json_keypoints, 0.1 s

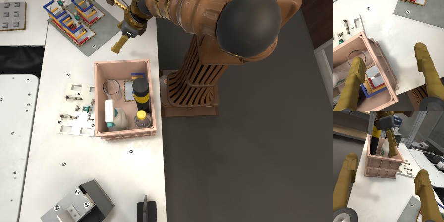R 407 -85 303, 15 98 -12, 99 -15 3, 100. L 477 145 247, 53 -11 -84, -21 -98 0, 86. Camera 381 576 786, -11 -26 -96, -99 6 9
{"right": {"points": [388.8, -202.9, 317.3, 347.8, -76.2, 300.5, 466.4, -94.1, 304.7]}, "left": {"points": [413.2, 158.8, 347.9, 465.6, 93.0, 247.2, 487.5, 197.1, 246.7]}}

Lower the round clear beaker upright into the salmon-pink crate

{"done": true}
